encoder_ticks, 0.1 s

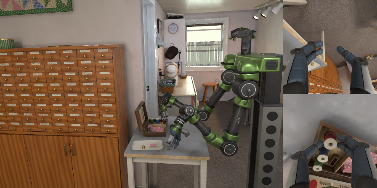R joints 15 25 92 -27 -87 -141, 613 -413 862, 0 0 -100, -50 87 0, 36, tips 0 -27 146, 12 26 147, -12 26 147. L joints 7 7 132 -29 -97 -138, 507 323 951, 26 0 -97, 49 86 13, 35, tips 0 27 145, 12 -25 146, -12 -25 147. Torso joints 548. Base. Camera 444 1637 1595, 17 -96 -23, -99 -17 -4
2217,2329,3100,1741,1059,446,36,0,-27,146,12,26,147,-12,26,147,2129,2130,3554,1713,941,480,35,0,27,145,12,-25,146,-12,-25,147,548,0,0,2048

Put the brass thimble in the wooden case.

2216,2341,3117,1741,1033,433,36,0,-27,146,12,27,146,-12,26,147,2129,2130,3554,1714,942,480,35,0,27,146,12,-26,147,-12,-26,147,548,0,0,2048
